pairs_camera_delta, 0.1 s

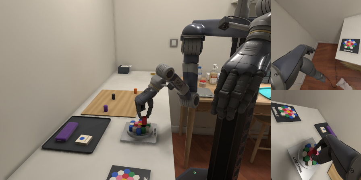R 41 127 869, 1 94 34, -93 13 -35, 9, tips 15 29 124, 15 61 125, 7 45 63, -10 42 56, -22 41 51. L 215 29 407, 1 94 35, 79 -22 58, 96, tips 15 12 123, 21 -106 124, 4 -106 125, -13 -107 122, -28 -104 102. Base. Camera 522, -1 -94 -34

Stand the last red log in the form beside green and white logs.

R: position x=-1 y=+1 z=+0 rotation rx=-0.2 ry=+0.3 rz=+0.5 grip=-9 thumb thumb_x=+1 thumb_y=+12 thumb_z=-3 index index_x=+2 index_y=-11 index_z=-3 middle middle_x=+0 middle_y=+0 middle_z=+0 ring ring_x=+0 ring_y=+0 ring_z=+0 little little_x=+0 little_y=+0 little_z=+0 | L: rotation rx=-0.1 ry=+0.0 rz=+0.0 | base forward=+0 left=+0 turn_left=+0.0
